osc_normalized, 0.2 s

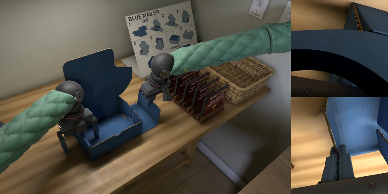R 783 -249 69, 21 4 -98, -1 100 3, 2. L 784 54 17, -21 0 -98, 2 -100 -1, 110. Base. Camera 242 228 751, 57 -48 -67, -59 -80 7

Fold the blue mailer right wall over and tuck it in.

[0.001, 0.000, -0.001, -0.003, -0.002, -0.005, 1.00, 0.000, -0.001, 0.000, 0.000, 0.000, 0.000, -1.00, -0.001, 0.000, -0.002]
